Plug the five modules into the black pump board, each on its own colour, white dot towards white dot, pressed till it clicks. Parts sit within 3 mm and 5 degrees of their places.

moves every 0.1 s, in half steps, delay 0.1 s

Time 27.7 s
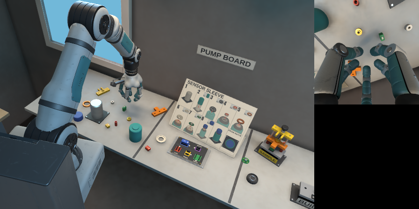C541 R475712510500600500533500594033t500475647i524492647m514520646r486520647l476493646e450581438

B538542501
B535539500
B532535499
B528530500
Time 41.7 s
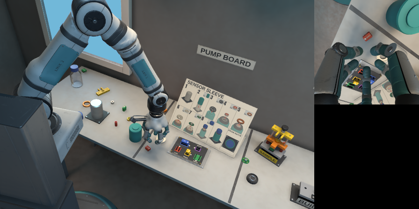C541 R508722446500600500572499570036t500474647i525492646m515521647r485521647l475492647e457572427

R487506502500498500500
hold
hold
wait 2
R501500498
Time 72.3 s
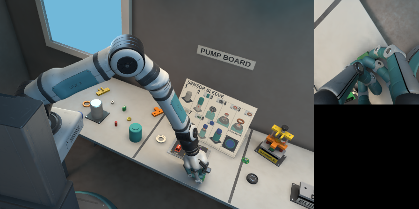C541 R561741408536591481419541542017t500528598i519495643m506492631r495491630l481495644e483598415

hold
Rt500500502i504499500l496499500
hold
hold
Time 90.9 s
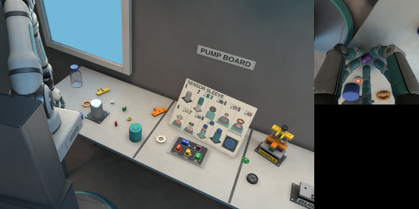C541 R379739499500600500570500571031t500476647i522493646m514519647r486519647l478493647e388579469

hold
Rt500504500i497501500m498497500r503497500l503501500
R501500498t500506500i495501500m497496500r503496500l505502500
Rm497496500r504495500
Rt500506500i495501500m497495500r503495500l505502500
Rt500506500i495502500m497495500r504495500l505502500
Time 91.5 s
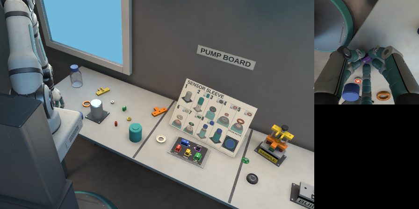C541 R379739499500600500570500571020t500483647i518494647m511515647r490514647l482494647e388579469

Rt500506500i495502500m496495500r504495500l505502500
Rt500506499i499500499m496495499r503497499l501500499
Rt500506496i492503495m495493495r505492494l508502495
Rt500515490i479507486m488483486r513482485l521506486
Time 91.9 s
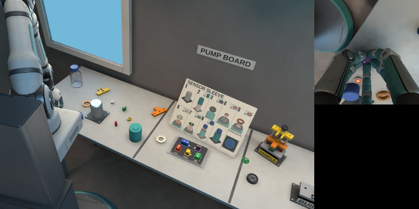C541 R379739499500600500570500571013t500487648i516495647m509512648r492512648l484495647e388579469

Rt500523483i469510476m482474475r519473475l531510476
Rt500524482i467510474m481473474r519473474l533510474
Rt500524483m483474476r517473475l532509475
R501496498i468509475
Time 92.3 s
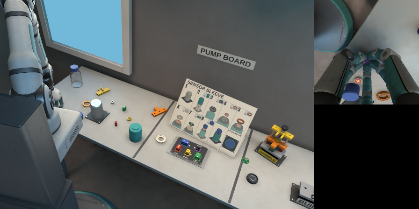C541 R379739499500600500570500571009t500488646i514496646m507511645r494511646l486497645e388579469

R501482498
R502462497
R506438497500510500500
R516424493500520500500
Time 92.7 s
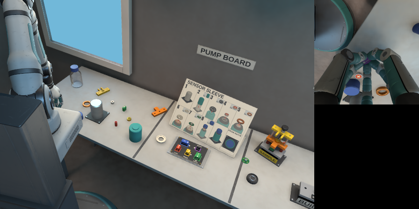C541 R379731499500600500572500569009t500488646i514496646m507511645r494511646l486497645e390574463

R532420488500528500500i468508475m484473476r516473476l532507476
R548426484500536500500
R564440481500538500500
R576456476500538500500
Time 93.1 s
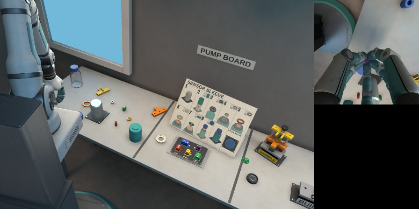C541 R389716496500600501587500549009t500488646i514496646m507510645r494511646l486496646e399563448

R584470474498538499500
R586480473498536499500m485473476r515473476l532507475
R586488473501536498500
R588494474501536498500
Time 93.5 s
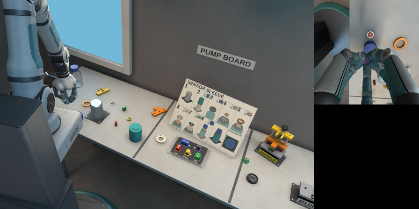C541 R408711491500600501598500522009t500488646i514496646m507510645r494510645l486496646e407559440

R589498472498538499500
R590500471498538499500
R590500471499536497500t500524483i467508475m486474477r514473477
R589500472501536498500
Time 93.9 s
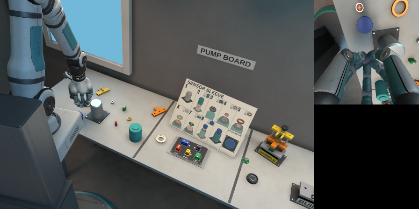C541 R427711485500600500600500493009t500488646i514496646m507510645r494510645l486496646e414559437

R589500472501538498500
R589500472499538497500
R591500473498536499500
R591500473498536499500
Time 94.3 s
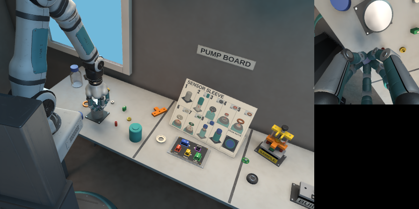C541 R447711479499600500594501465009t500488646i514496646m507510645r494510645l486496646e422559436

R591498473499538497500
R589500472499538497500
R588500474501536498500i467507474m487474478r513473478l533507475
R588500474501536498500
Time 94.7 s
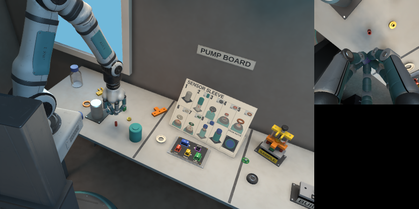C541 R467710474500600500580500440009t500488646i514496646m507510645r494510645l486496646e431561434

R587500471498536499500
R587498471498538499500
R588498474498538499500
R588500474499536497500
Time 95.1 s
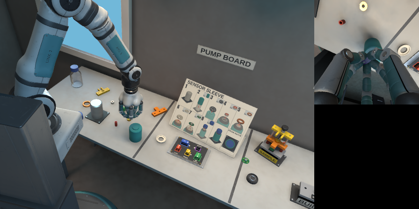C541 R486710468499600500559500419009t500487646i514496646m507510645r494510645l486496646e440564433

R586500473501536498500
R585498472500538500500
R587498471498538499500t500525482m488474479r512473479l533507474
R587498471499536497500
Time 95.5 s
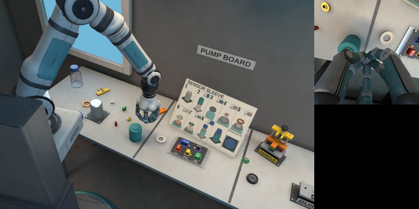C541 R506711462499600500534500406009t500487646i514496646m507510645r493510645l486496646e450569432

R586498473501536498500
R586498473500538500500
R586500473498538499500
R585500472499536497500
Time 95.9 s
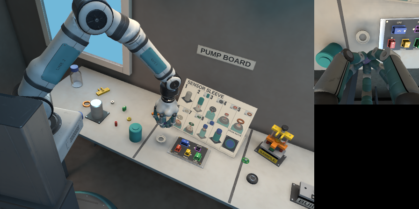C541 R526711456499600500505500400009t500487646i514496646m507510645r493510646l486496646e460575430

R584498474501536498500
R586498473500538500500
R586502473498538499500i466507473m489474480r511473480
R584504474499536497500
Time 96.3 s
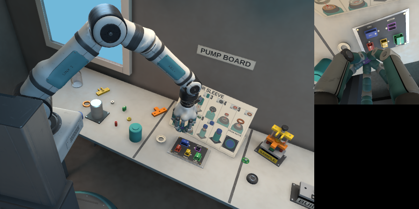C541 R546711450499600499477499403009t500487646i514496646m507510645r493510646l486496646e470584428

R578508475501534498500
R570510478501530498500
R551516483499520497500
R532518488498512499500
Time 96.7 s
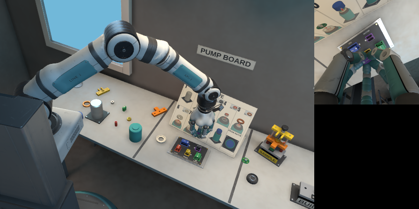C541 R561714446500600500456500410009t500487646i514495646m507510645r493510646l486496646e479594426

R515510494
hold
hold
R496498500501500498500t500525481i467507474m490474481r510473480l534507473
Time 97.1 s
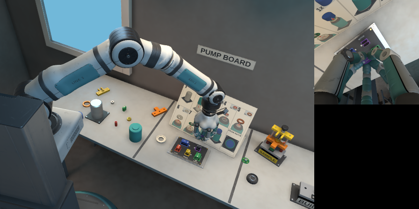C541 R563716445500600499454499411009t500487646i514495646m507510645r493510646l486496646e480597426

hold
R498504499
R498516499504500498500t500526481m490475481l533507474
R497534498506500497500
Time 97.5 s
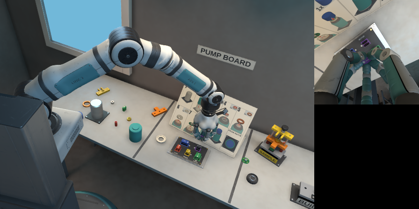C541 R563718445501600501454501411009t500487646i514495646m507510645r493510646l486496646e481597426

R497550498506502497500
R498554499505502496500
R497550501r509474481
R497538498
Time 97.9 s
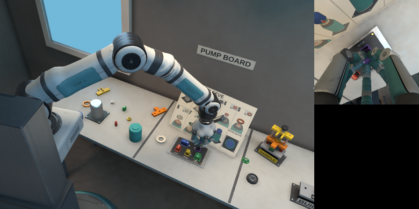C541 R563729445503600504453505412009t500487646i514495646m507510645r493510646l486496646e484602426

R497528498
R498516499
R498508499
R498504499m491475482
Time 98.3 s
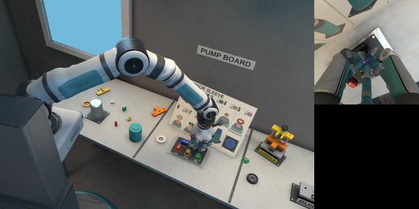C541 R563734445503600504453505412009t500487646i514495646m507510645r493510646l486496646e485605426

R498506499
R498510499
R498514499
R497520498502500501500
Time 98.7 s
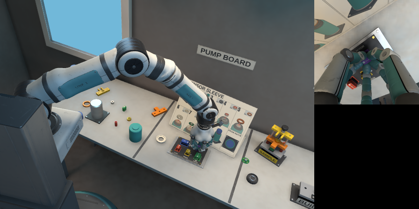C541 R563734445503600504453505412009t500487646i514495645m507510645r493510646l486496646e485606426

R497526498t500524483i469510475m482475475r519474474l532510475
R497530498
hold
hold
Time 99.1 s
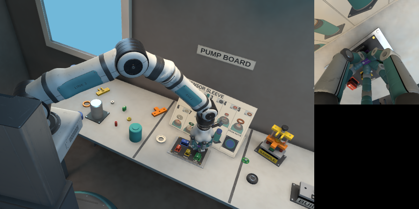C541 R563735445504600505453506412008t500487646i513496645m506510644r493510645l485496646e485606426

R495514497
R494502499
R492500498
R492500498
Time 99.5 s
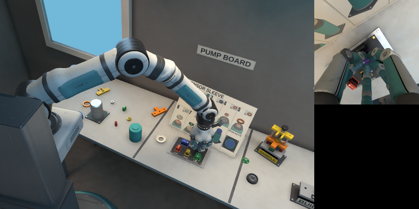C541 R563734445503600505453506412008t500487646i514496645m506510645r494510645l486496646e485605426

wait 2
R495502497
R498502496
R498502495
R501502494
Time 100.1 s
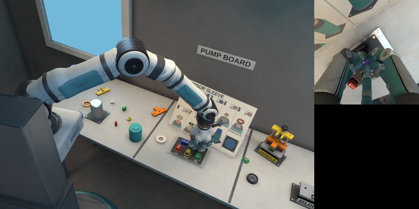C541 R563734445503600505453506412008t500487646i514496645m506510645r494510645l486496646e485605426

R501504494
hold
R497504498
R494506499
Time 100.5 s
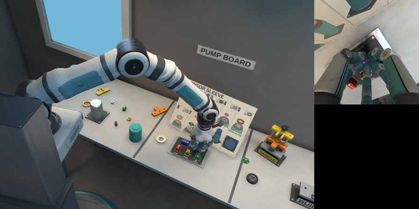C541 R563734445503600505453506412008t500487646i514496645m506510645r494510645l486496646e485606426

R494512499
R494518499
R495526497
R495532497
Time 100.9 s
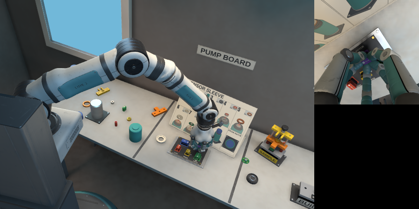C541 R563735445504600505453506412008t500487646i514496645m506510644r494510645l485496646e485606426

R494532499
R494532499
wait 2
R494518499
R494504499
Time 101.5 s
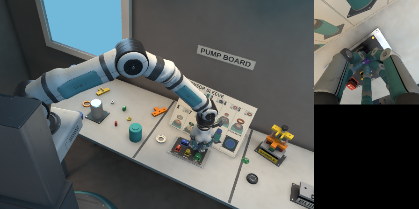C541 R563735445504600505453506412008t500487646i514496645m506510644r494510645l486496646e485606426

R494496499
R495490497
R497486498
hold
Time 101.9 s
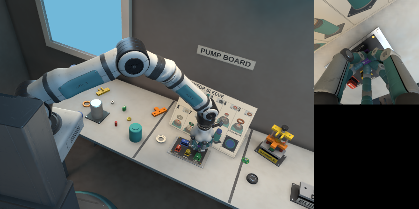C541 R563734445503600505453505412008t500487646i514497645m506510645r494510645l486496646e485605425

R499496502
hold
R497500501
R498502499
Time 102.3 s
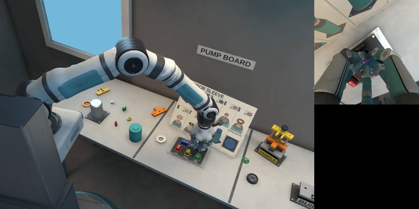C541 R563733445503600505453505412008t500487646i514497645m506510645r494510645l486496646e485605426

R498504499
R498506499
R498506499
R497508498
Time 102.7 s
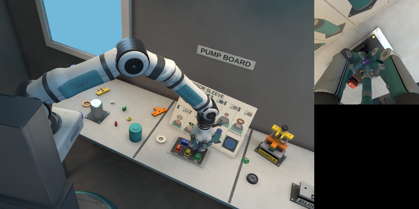C541 R563734445503600505453505412008t500487646i514497645m506510645r494510645l486496646e485605426

R497512498
R497516498
R495522497
R495528497
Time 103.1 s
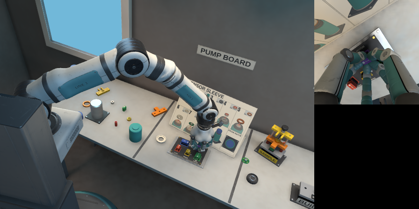C541 R563735445503600505453506412008t500487646i514497645m505510644r494510645l485496646e485606426

hold
R495528497
hold
hold
R496514495
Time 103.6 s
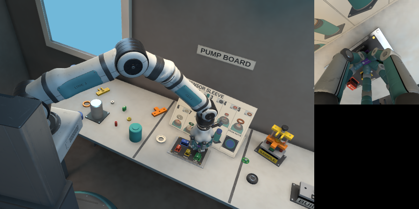C541 R563735445504600505453506412008t500487646i513497644m505510644r494510645l485496646e485606426

R498502495
R498500495
R498500495
hold
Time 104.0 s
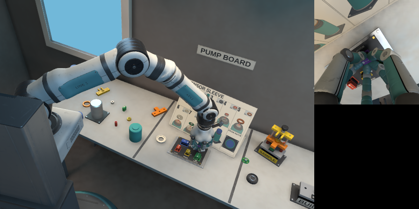C541 R563734445503600505453506412008t500487646i514497645m505510644r494510645l485496646e485606426

hold
R497502498
R494502499
R491502500
R491502500
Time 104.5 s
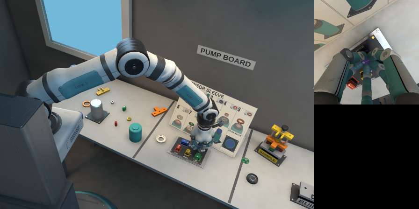C541 R563734445503600505453506412008t500487646i514497645m505510645r494510645l486496646e485605426

R491502500
R492504498
R495506497
R496508495
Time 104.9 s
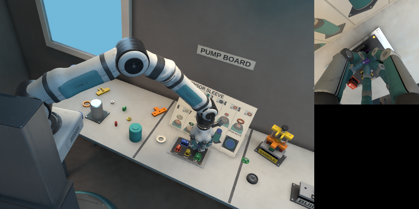C541 R563734445503600505453506412008t500487646i514497645m505510645r494510645l486496646e485605426

R496512495
R496518495
R496524495
R496530495
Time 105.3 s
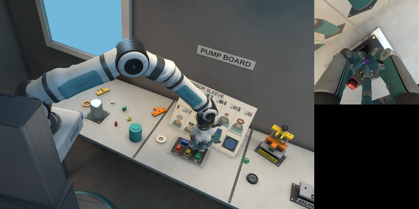C541 R563735445504600505453506412008t500487646i514497645m505510644r494510645l485496646e485606426

R495530497
R495530497
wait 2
R498522496
R498514496
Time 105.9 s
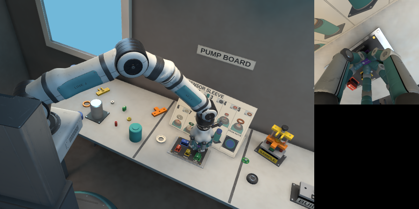C541 R563735445504600505453506412008t500487646i513497644m505510644r494510645l485496646e485606426

R498506499
R498498499
R499492497
R499488497
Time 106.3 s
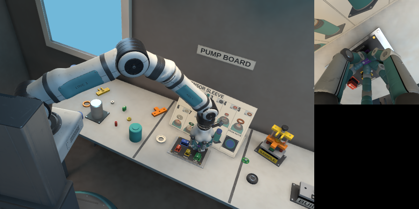C541 R563734445503600505453506412008t500487646i514497645m505510644r494510645l486496646e485605426

R498490499
hold
hold
hold
hold
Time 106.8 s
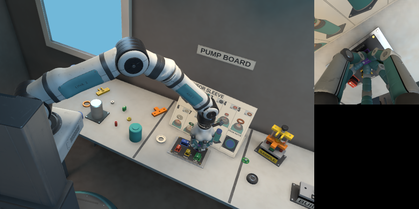C541 R563733445503600505453505412008t500487646i514497645m505510645r494510645l486496646e485605426

hold
R496498500
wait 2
R497498498
hold
R498498499
